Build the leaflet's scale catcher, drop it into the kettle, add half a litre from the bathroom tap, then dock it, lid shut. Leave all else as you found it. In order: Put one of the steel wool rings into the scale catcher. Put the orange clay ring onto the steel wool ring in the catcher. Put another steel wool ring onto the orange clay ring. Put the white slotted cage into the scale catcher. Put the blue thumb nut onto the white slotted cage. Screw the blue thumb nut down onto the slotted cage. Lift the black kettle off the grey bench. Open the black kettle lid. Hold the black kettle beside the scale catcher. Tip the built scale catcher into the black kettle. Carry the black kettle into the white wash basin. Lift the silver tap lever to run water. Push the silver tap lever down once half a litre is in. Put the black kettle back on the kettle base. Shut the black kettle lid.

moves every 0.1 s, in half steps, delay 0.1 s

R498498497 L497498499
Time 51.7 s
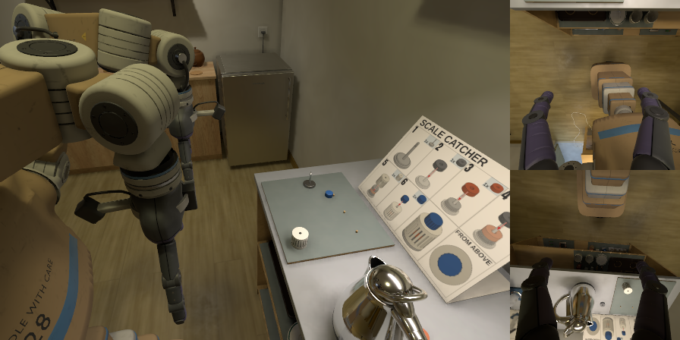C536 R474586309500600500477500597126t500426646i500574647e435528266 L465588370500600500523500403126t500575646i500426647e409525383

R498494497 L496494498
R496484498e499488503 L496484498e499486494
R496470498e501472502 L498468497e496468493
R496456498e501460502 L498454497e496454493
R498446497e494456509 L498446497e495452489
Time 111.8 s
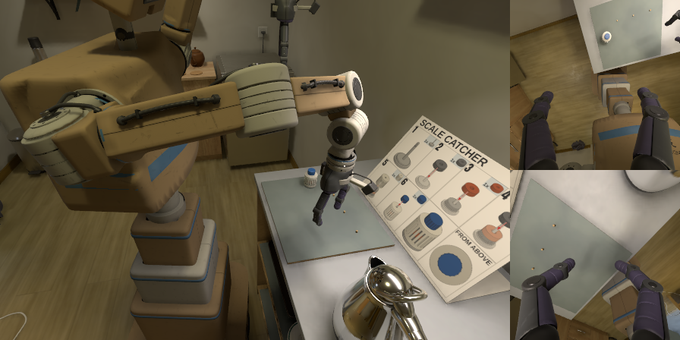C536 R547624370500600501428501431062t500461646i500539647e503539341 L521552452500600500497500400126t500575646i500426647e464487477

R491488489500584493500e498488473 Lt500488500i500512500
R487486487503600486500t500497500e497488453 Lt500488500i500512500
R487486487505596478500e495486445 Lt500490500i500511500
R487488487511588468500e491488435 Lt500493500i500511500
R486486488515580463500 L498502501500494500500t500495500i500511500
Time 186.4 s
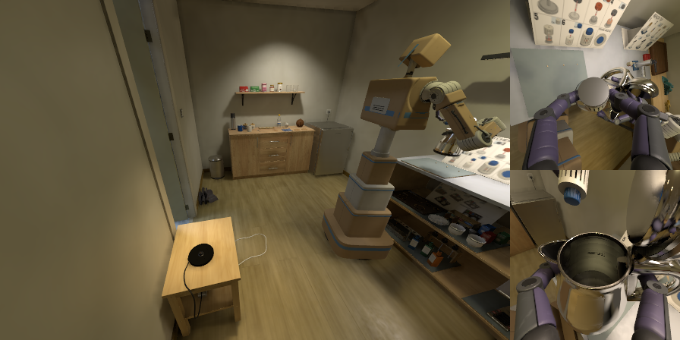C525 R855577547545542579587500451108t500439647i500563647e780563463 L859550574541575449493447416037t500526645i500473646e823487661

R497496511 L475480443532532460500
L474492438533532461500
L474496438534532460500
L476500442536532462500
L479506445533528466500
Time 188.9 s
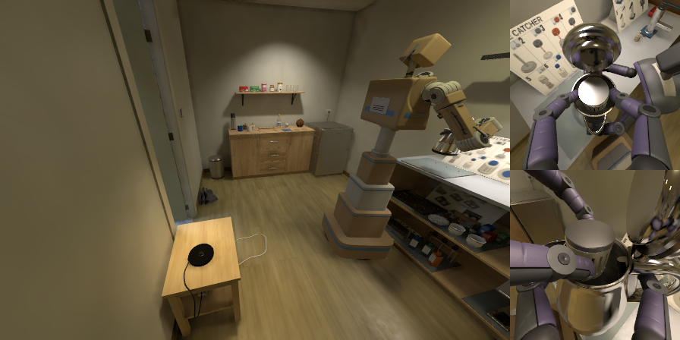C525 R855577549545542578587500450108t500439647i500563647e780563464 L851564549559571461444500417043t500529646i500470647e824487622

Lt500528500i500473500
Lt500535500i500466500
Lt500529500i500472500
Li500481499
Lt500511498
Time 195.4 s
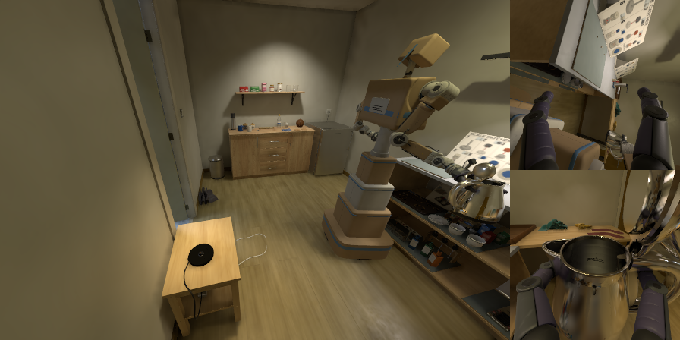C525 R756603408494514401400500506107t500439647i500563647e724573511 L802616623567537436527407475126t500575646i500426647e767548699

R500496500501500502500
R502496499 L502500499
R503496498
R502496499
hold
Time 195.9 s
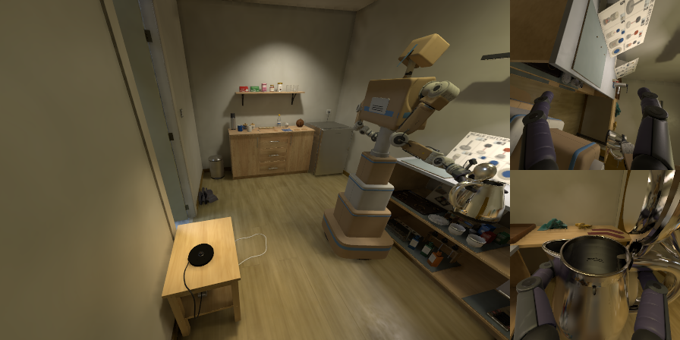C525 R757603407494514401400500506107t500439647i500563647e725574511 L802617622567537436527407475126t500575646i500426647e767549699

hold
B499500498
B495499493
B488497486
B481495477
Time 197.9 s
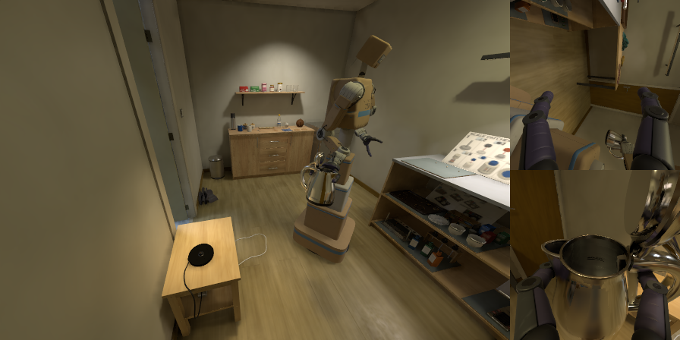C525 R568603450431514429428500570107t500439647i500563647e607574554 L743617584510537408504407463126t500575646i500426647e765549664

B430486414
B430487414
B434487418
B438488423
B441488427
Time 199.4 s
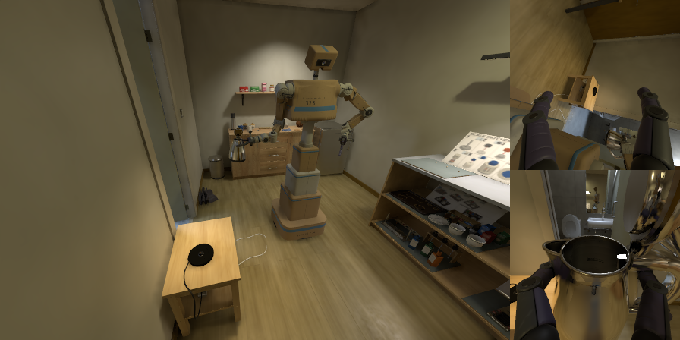C525 R459603587402514483483500599107t500439647i500563647e552574642 L679616592453537420481407468126t500575646i500426647e745549643

hold
hold
hold
hold
hold
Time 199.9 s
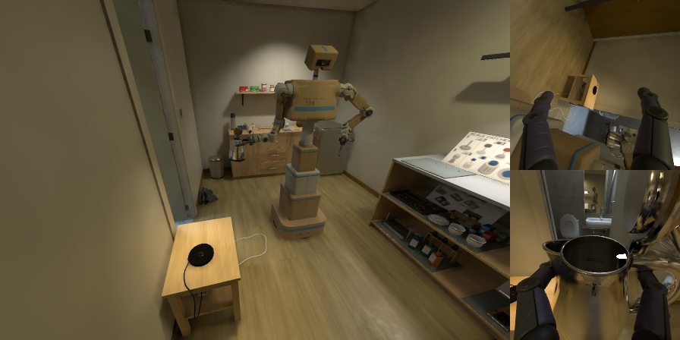C525 R459603587402514484484500599107t500439647i500563647e553574642 L679617591453537420481407468126t500575646i500426647e745549643

B500497500
B500490500
B500481500
B501473500
B501465500
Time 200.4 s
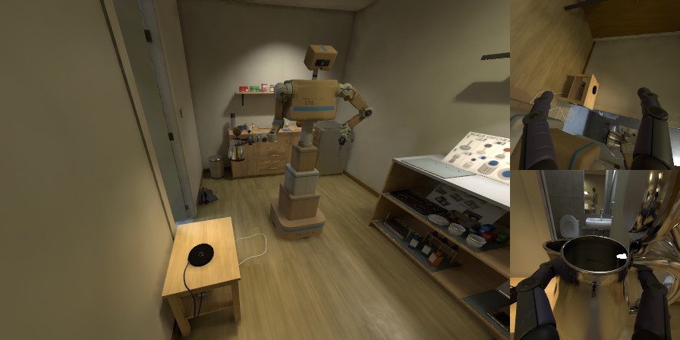C525 R455603587402514484484500599107t500439647i500563647e546574640 L674617591452537420482407468126t500575646i500426647e739549642

B501459499
B501452499
B501445500
B501441500
B501436500
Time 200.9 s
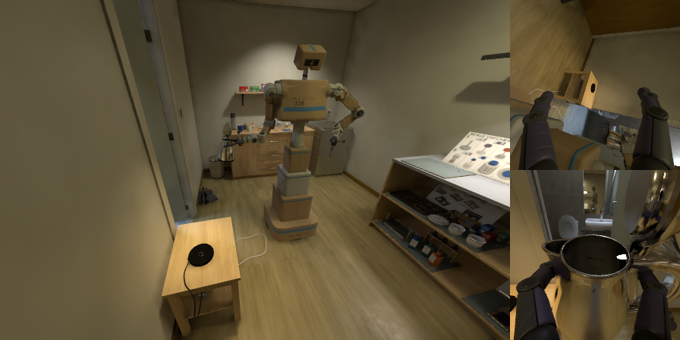C525 R431603581402514484484500599107t500439647i500563647e521574635 L651617585452537420481407468126t500575646i500426647e714549636

B501433499
B501429499
B502427500
B502427500
B502427500
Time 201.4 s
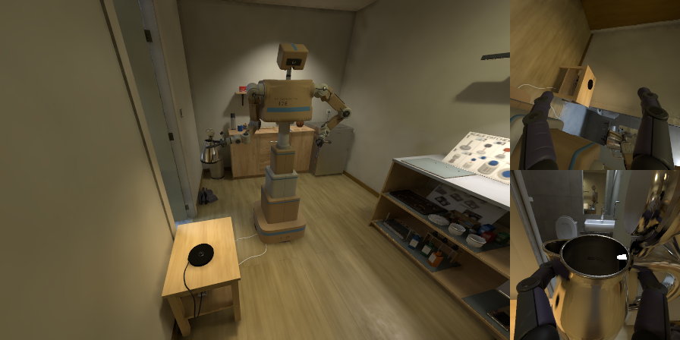C525 R396603574402514484484500599107t500439647i500563647e486574628 L616617578452537420481407468126t500575646i500426647e679549628

B501430499
B501432499
B501435500
B501439500
B501445500
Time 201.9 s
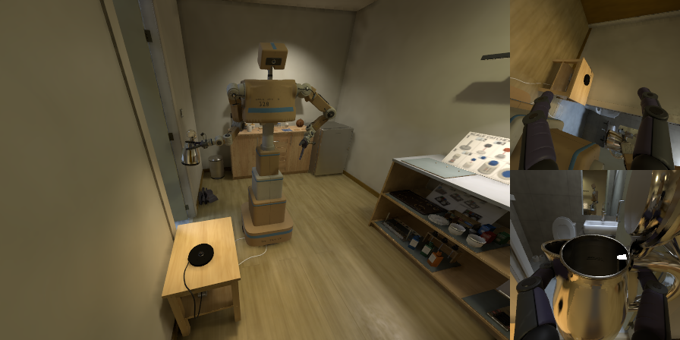C525 R362603567402514484484500599107t500439647i500563647e453574621 L581617570452537420481407468126t500575646i500426647e645549621

B501451499
B501457500
B501464500
B501473500
B500481500
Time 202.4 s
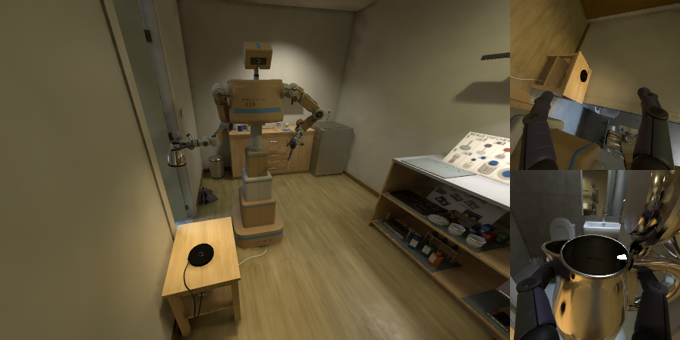C525 R339604562402514484484500599107t500439647i500563647e433574616 L559616565452537420481407468126t500575646i500426647e625549616

B500489500
B500495500
B500495500
B500492500
B500486500
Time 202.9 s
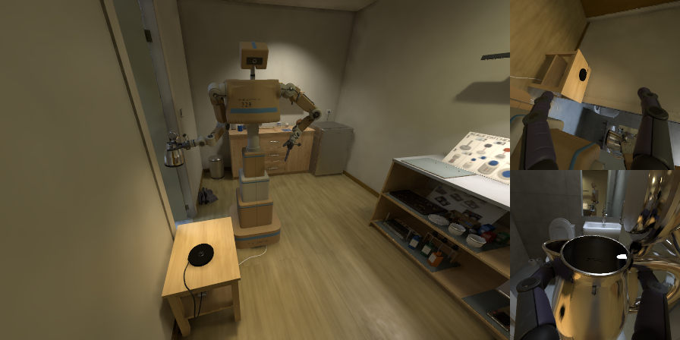C525 R335603561402514484484500599107t500439647i500563647e428574615 L555617564452537420481407468126t500575646i500426647e621549616

B501481500
B501476500
B500471500
B500465501
B501461501
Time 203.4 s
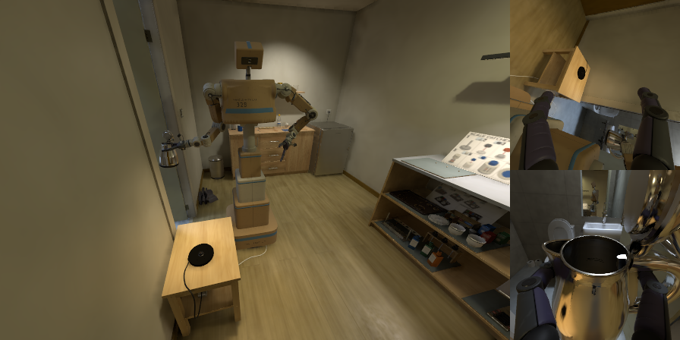C525 R324603559402514484484500599107t500439647i500563647e415574613 L543617562452537420481407468126t500575646i500426647e608549613

B501456501
B501452500
B501448501
B501445501
B501442501
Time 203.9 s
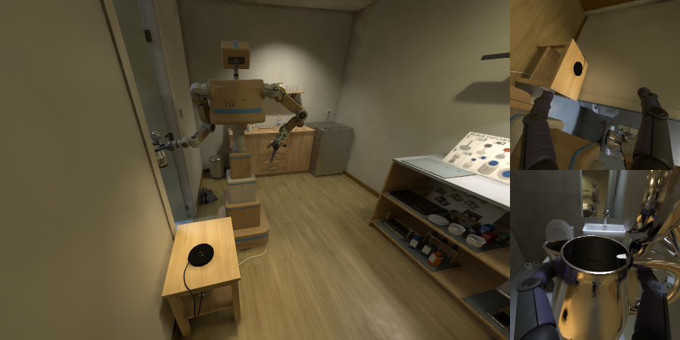C525 R300603553402514484484500599107t500439647i500563647e391574607 L520617557452537420481407468126t500575646i500426647e583549608

B501439501
B501436501
B501432501
Rt500534500i500457501 B501430501
B502429501
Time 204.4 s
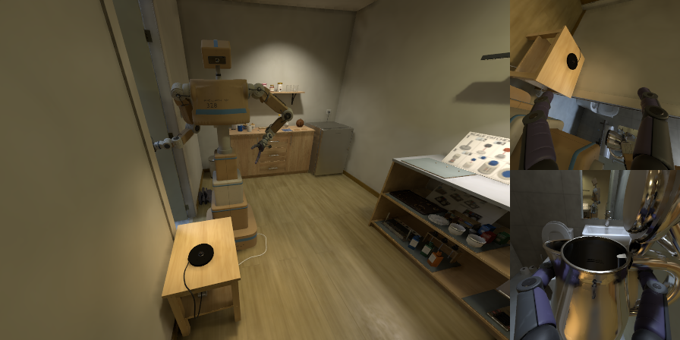C525 R269603546402514484484500599107t500439647i500563647e358574600 L488617550453537420481407468126t500575646i500426647e551549601

B502427501
B501425501
B501426501
B501426501
B502424501
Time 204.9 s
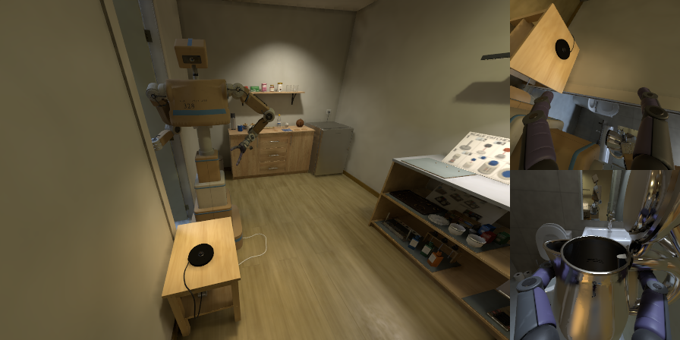C525 R232603537402514483483500599107t500439647i500563647e321574591 L451617542453537420482407468126t500575646i500426647e514549594

B502425501
B501425501
B501426500
B501429501
B502429502
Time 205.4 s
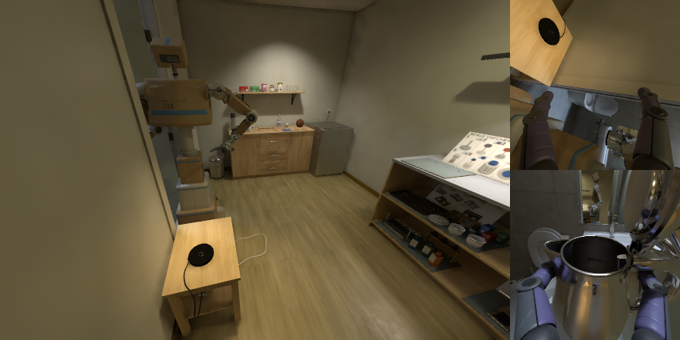C525 R195603529402514483483500599107t500440647i500563647e283574582 L414617535453537420482407468126t500575646i500426647e477549585

B502432502
B501436501
B500439500
B501442501
B502444502
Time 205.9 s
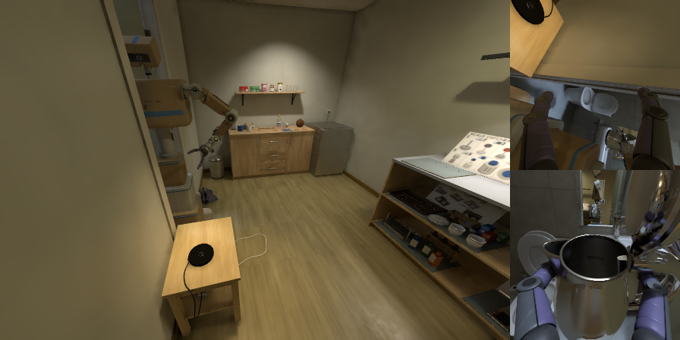C525 R163603518402514483482499598107t500439647i500563647e252573576 L383617525454538420482407467126t500575646i500426647e445549579

B501448501
B500452500
B500456500
B501462500
B501465501
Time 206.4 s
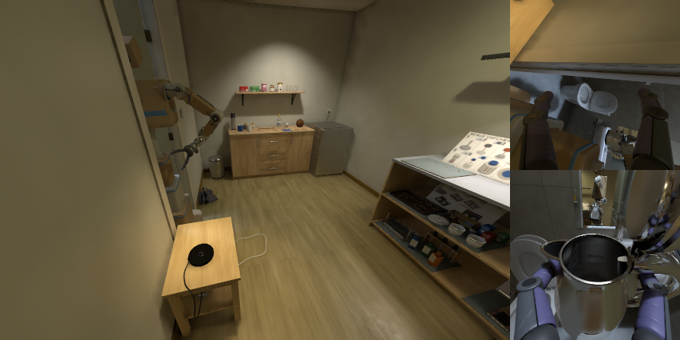C525 R137603515403514482482500598107t500440647i500563647e229574570 L357616522454537419482407468126t500575646i500426647e421549574

B501471501
B500475500
B500481500
B500486500
B501491500
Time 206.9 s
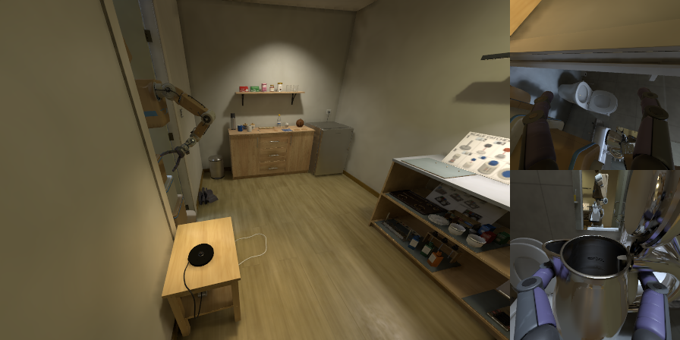C525 R125604511403514482482500598107t500440647i500563647e217574567 L344616519454537419482407467126t500575646i500426647e410549571

B501495500
B501493498
B502485495
B504473491
B506461487
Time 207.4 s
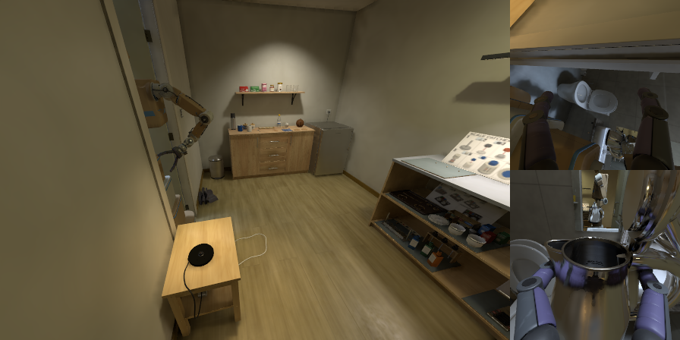C525 R120603511402514483483500599107t500439647i500562647e211574565 L339616517453537420482407468126t500575646i500426647e404549567

B508451483
B510443480
B511437479
B511435478
B510431477
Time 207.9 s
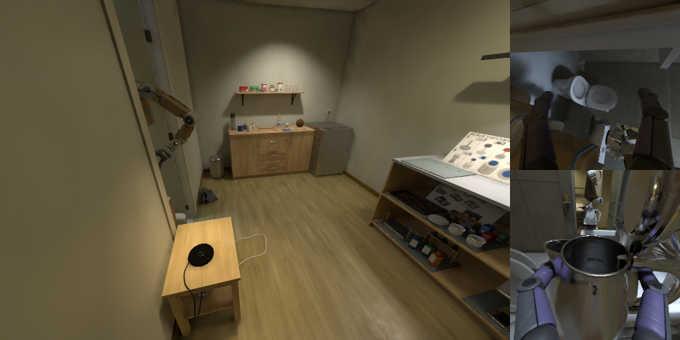C525 R093602510401513489489499599107t500439647i500562647e184574559 L312617502448537423480407469126t500575646i500426647e377549548

B510430476
B511433477
B510438479
B509444481
B508454484
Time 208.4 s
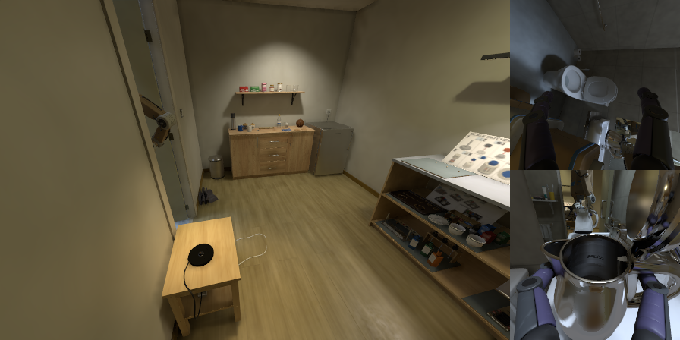C525 R055604514401514497497500600107t500439647i500562647e153574556 L273616488442537427477407470126t500575646i500426647e344549529

B506464488
B504474491
B502487495
hold
hold
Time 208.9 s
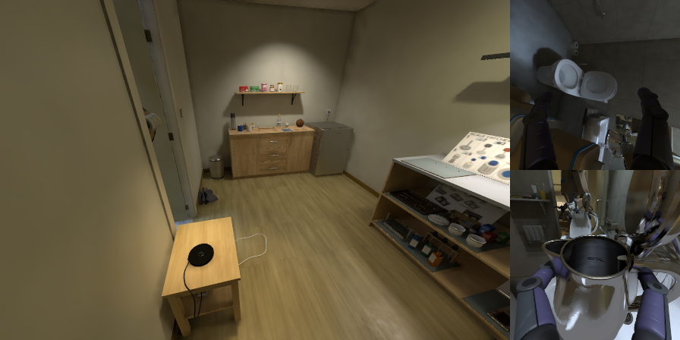C525 R040604517401514501501500600107t500439647i500562647e143574555 L258616483440537429476407471126t500575646i500426647e333548523

hold
hold
hold
hold
hold
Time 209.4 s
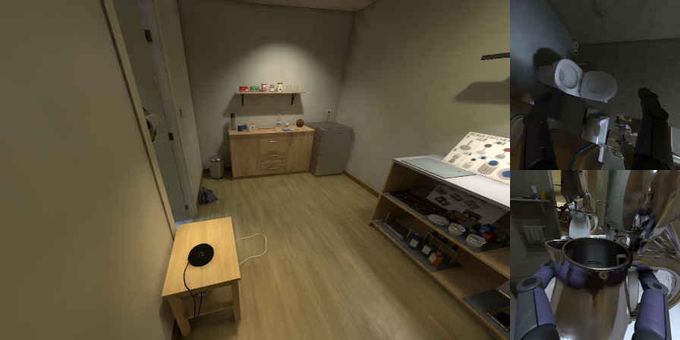C525 R041603517401514501501500600107t500439647i500562647e143574555 L258617484440537429476407471126t500575646i500426647e333549523

hold
R502498503
R508510514500500496500
R515526528501500490500
R521544546500500484500e498484536
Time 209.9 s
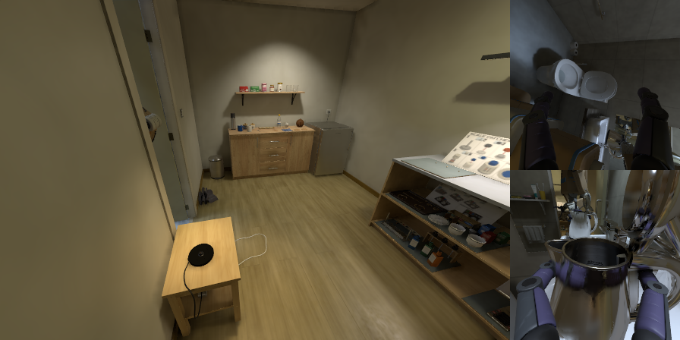C525 R042605519401516501501500600107t500439647i500562647e144573557 L258617484440537429476407471126t500575646i500426647e333549523

R526560559500500481500e496478544
R525566569501500478500e490476548
R520566572501502478500e487476545
R506558571501502486500e482480536
R492554575501500490500
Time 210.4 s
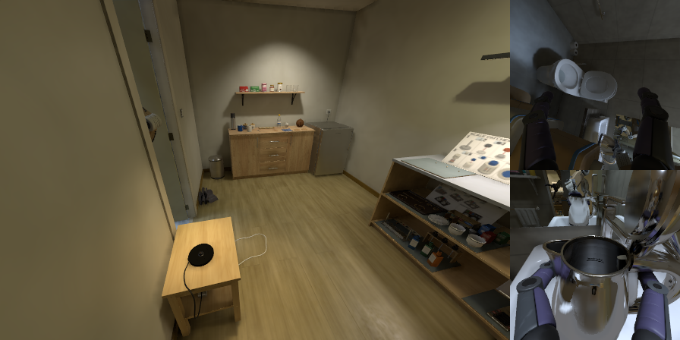C525 R048622534405531501501501600106t500439647i500562647e141567567 L259617484440537429476407471126t500575646i500426647e333549523

R476548576
R465540570
R454530558
R444522543
R434512522
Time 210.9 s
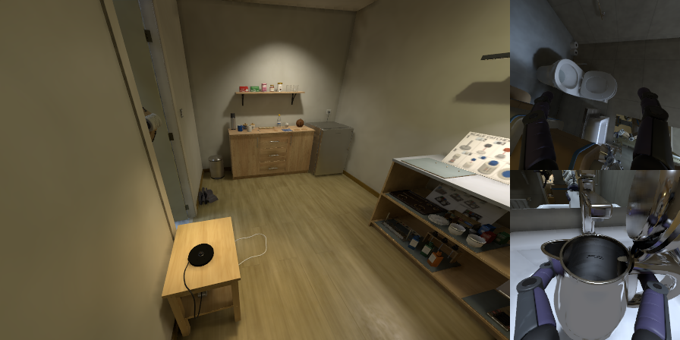C525 R039633551406533500501501600106t500440647i500562647e133567568 L258616484440537429476407471126t500575646i500426647e333549523

R429508506501502497500
R432506496
R448508494
R469508495
R485508495
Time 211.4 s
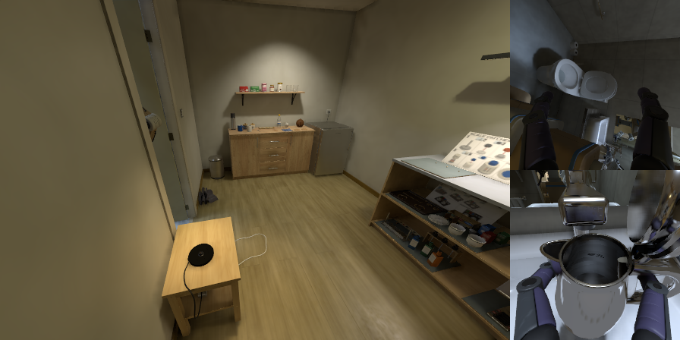C525 R023637553406534501501501600106t500440647i500562647e121570562 L258616484440537429476407471126t500575646i500426647e333549523

R496506498
R497504499
R498502501
R497500499
R499498498
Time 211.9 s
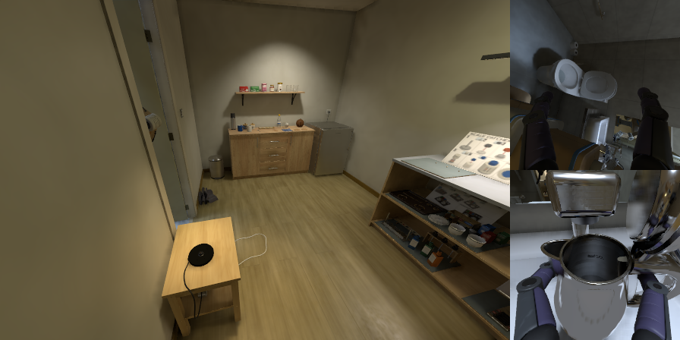C525 R021640552406534501501501600106t500440647i500562647e119571559 L258616484440537429476407471126t500575646i500426647e333549523

hold
hold
hold
R503500501
R503504501
